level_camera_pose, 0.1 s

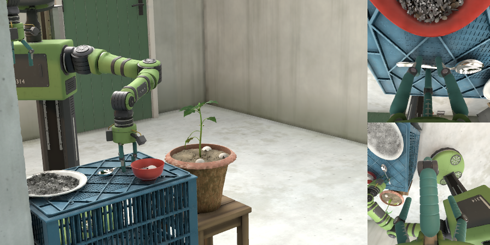R -590 287 1919, 0 100 0, -99 0 14, 102. L -218 631 1826, 0 100 0, -35 0 -94, 33. Camera 1262, -1 26 97, 100 4 0
R352572730500600500401500514102 L445658707500600500465500406033

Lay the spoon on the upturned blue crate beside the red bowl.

L445657707500600500465500406034
